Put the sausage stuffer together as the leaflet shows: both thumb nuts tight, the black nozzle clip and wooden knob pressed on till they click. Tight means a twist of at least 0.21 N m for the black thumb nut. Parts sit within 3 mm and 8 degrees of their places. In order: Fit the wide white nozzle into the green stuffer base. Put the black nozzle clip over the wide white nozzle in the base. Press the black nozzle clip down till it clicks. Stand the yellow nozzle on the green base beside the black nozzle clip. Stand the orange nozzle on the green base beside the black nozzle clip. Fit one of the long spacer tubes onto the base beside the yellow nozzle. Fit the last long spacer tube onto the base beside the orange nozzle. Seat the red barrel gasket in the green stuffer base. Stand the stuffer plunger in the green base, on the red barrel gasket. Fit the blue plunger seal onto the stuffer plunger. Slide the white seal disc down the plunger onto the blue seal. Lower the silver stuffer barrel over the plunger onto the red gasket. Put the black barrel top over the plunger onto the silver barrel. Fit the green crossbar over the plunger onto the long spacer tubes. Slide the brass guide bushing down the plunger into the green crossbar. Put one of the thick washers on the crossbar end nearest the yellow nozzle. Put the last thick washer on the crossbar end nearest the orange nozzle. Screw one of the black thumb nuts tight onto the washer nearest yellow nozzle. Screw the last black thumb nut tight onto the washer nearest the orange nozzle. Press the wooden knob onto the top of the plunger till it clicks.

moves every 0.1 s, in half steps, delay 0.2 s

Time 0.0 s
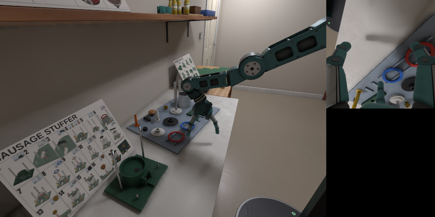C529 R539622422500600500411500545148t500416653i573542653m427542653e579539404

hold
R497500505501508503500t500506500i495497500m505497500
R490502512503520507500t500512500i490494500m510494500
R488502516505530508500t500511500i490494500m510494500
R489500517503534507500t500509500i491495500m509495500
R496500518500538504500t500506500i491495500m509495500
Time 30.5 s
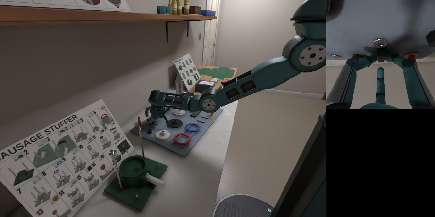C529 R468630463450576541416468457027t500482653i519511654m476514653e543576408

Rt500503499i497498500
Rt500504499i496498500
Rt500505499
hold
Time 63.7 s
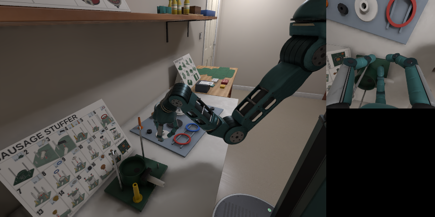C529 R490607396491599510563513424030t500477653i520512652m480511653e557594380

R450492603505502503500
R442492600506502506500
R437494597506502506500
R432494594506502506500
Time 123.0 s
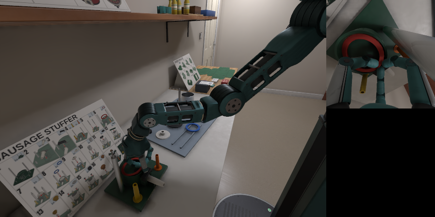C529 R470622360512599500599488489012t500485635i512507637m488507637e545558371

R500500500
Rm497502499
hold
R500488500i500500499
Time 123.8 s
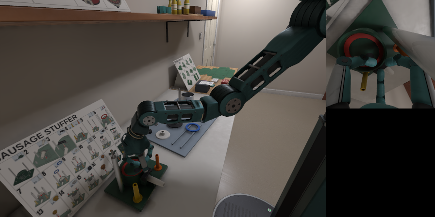C529 R470617360512599499599488489022t500481637i517510636m483510636e545558371

R508390524502516501500
R512392534502518501500
R516396543503520499500
R518398551501520498500
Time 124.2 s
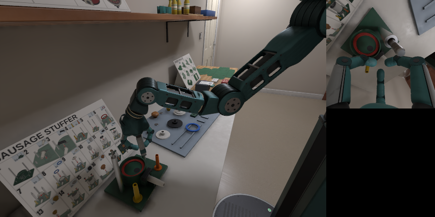C529 R471596364510599499597490479022t500481637i517510636m483510636e544557372

R521404560503522499500
R525412573502524501500
R529422582502524501500
R532434588503524499500
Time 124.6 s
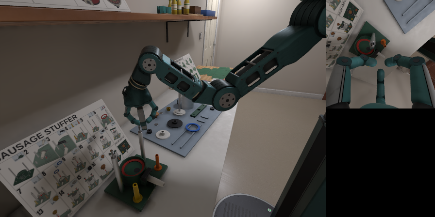C529 R475576375509600498593491464022t500481637i517510636m483510636e540553376

R532446596503526499500
R532458603503526502500
R527468607504524505500
R526476609505524508500
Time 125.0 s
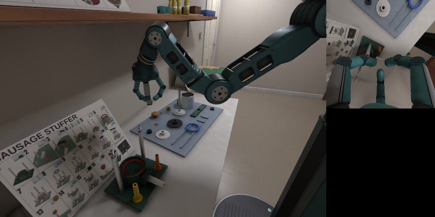C529 R482563393507600497585493448022t500481637i517510636m483510636e539551386

R528486610506524506500
R535498609503524502500
R540506605502526501500
R547514602501526498500
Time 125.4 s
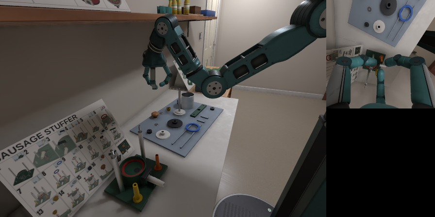C529 R487559416502600500575498434022t500481637i517510636m483510636e541552398

R552520598498526496500
R552524598498528496500
R546526600501526498500
R541526604502526501500
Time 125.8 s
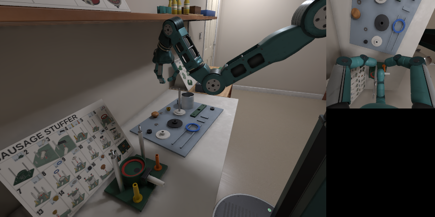C529 R497562437503600498561496421022t500481637i517510636m483510636e546554409

R538528604502524501500
R537530603503524502500
R538530602503524502500
R539532603503526502500
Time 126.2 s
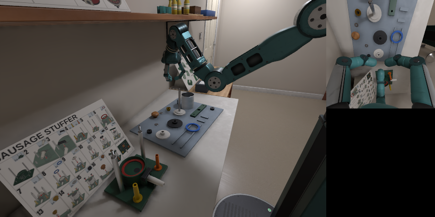C529 R506568458503600498545497411022t500481637i517510636m483510636e553555419

R538534602503526502500
R534542590503526502500
R526552568503524502500
R516556543503518502500
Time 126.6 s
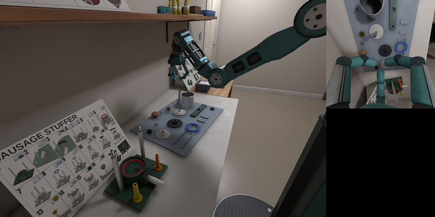C529 R514575480501600499528498404022t500481637i517510636m483510636e559554428

R507548519502510501500
R502532504502504501500
R499518497
R499510497
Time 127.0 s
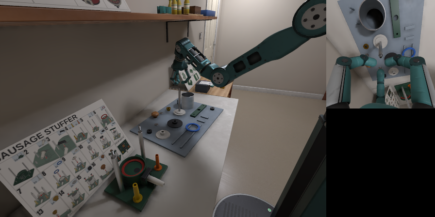C529 R517585488500600499517499402022t500481637i517510636m483510636e562556428

hold
hold
hold
R500518500t500498500i501501500m499500500
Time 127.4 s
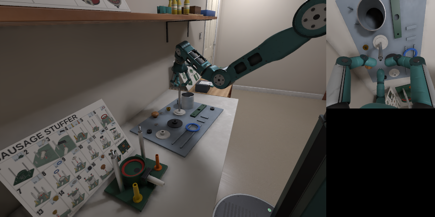C529 R517587487500600500517500402022t500481637i517510636m483510636e562557428

R500536500
R502548501
R502548501
R500538500
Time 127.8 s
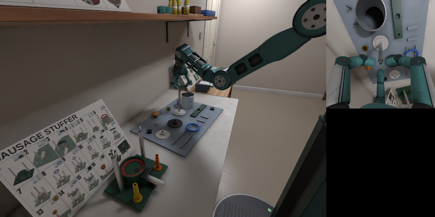C529 R517593488500600500517500402024t500479637i518510636m482510636e563559427

R500526500
R500516500
R500512500
hold
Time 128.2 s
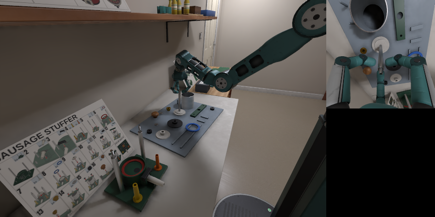C529 R517599488500600500518500402025t500479637i518510636m482510636e565560425

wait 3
Rt500503500i498499500m502499500
Rt500506500i496498500m504498500
hold
Rt500504500i496498500m504498500
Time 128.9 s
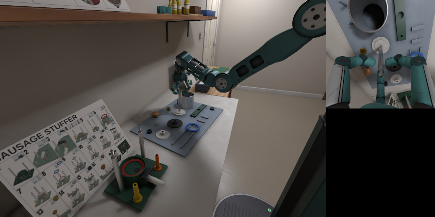C529 R517600488500600500517500402023t500481637i517510636m483510636e565560425

Rt500504500i496498500m504498500
Rt500504500i496498500m504498500
Rt500504500i496498500m502499500
Rt500502498i496498497m504498497
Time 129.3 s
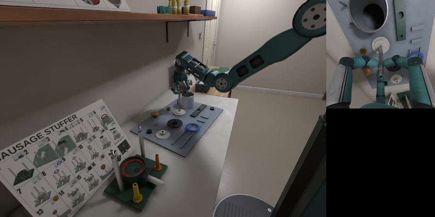C529 R517600488500600500517500402012t500486637i513507637m487507637e565560425

Rt500508493i488493490m512493490
Rt500513488i482490483m519489483
Rt500514488i481489482m519489482
Rt500513489i481489483m519489483
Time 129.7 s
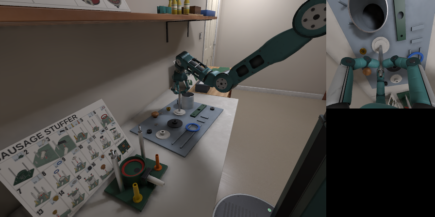C529 R517600488500600500517500402009t500488636i511507636m488507636e565560425

Rt500513490
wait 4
R500496500
hold
hold
hold
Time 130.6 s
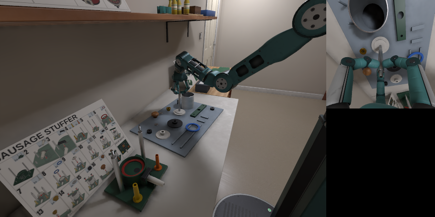C529 R517600488500600500517500402009t500488636i511507636m488507636e565560425

R501474498
R498448499
R489422498500496500500
R479412492500492500500
R456424468500490500500
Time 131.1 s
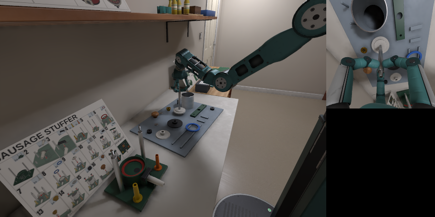C529 R516593488500600500518500402009t500488636i511507636m488507636e563558427

R436452441500488500500
R427476421501488498500
R428488412500488500500
R433494408498490499500
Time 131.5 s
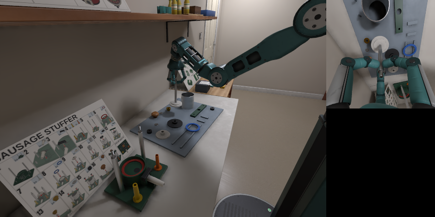C529 R506580480500600500525500403009t500488636i511507636m488507636e555553424

R437494409498490499500
R440494408500490500500
R441494406499490502500
R441494406499490502500
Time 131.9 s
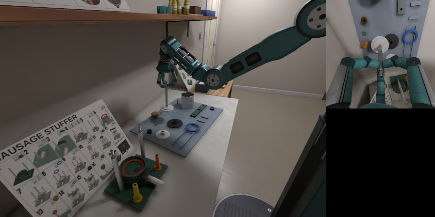C529 R492579461501600500532500405009t500488636i511507636m488507636e548553414

R442492404500490500500
R443492403500490500500
R445492404500490500500
R445492404499490502500
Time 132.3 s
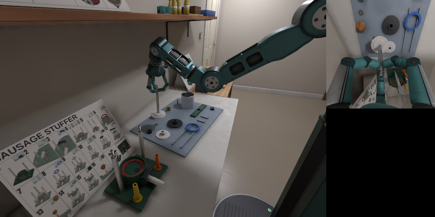C529 R480578441500600500539500408009t500488636i511507636m488507636e541550404

R446492402499490502500
R447490403500490500500
R448490402500490500500
R448488402500490500500
